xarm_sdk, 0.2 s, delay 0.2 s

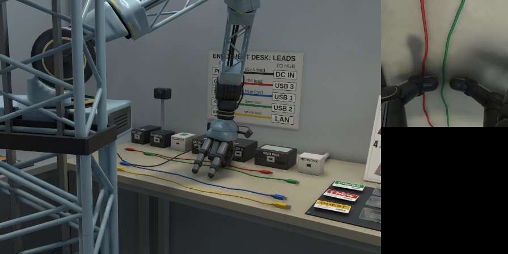R 581 -294 3, 0 6 -100, -94 34 2, 19, tips 0 -23 157, 30 124 157, 0 19 160, -30 124 157. Camera -802 -481 419, 96 21 -19, 21 -98 2
arm.set_servo_cartesian([581.1, -294.3, 3.0, 178.7, 3.1, -109.7])
arm.set_gripper_position(104)
arm.move_thumb(0.0, -22.8, 157.0)
arm.move_index(30.3, 124.5, 157.2)
arm.move_middle(0.0, 19.1, 159.7)
arm.move_ring(-30.3, 124.0, 157.4)

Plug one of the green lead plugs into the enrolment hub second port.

arm.set_servo_cartesian([579.5, -293.7, -0.5, 178.3, 3.1, -109.8])
arm.set_gripper_position(41)
arm.move_thumb(0.0, -18.2, 158.2)
arm.move_index(30.3, 124.5, 157.1)
arm.move_middle(0.0, 11.5, 159.8)
arm.move_ring(-30.3, 123.9, 157.3)
